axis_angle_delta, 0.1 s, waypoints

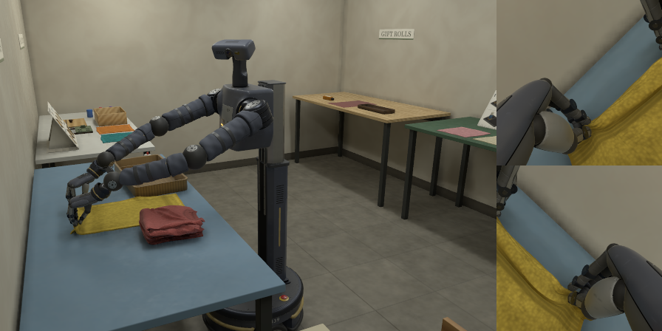R 797 -23 41, 26 9 -96, 93 24 28, 0, tips 15 38 124, 22 51 126, 2 49 124, -13 47 121, -28 49 110. L 804 156 40, 26 -10 -96, -91 29 -28, 0, tips 16 -38 124, 22 -52 126, 8 -49 125, -13 -47 122, -28 -49 110. Base. Camera 836 1815 724, -39 -87 -30, -91 42 -1

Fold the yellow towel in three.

right position: -2.9 0.2 3.5; rotation: 0.99 -0.07 0.15 0.7; thumb: 0.6 3.8 -2.1; index: -0.3 -2.5 -1.2; middle: 0.3 -0.8 -0.4; ring: 0.0 0.1 0.0; little: 0.0 0.1 0.0
left position: -2.9 0.1 3.5; rotation: -0.47 -0.68 -0.56 0.8; thumb: 0.4 -3.7 -2.0; index: -0.4 2.4 -1.1; middle: -0.3 0.9 -0.6; ring: 0.0 -0.1 0.0; little: 0.0 -0.1 0.0
base: -0.1 0.0 0.0
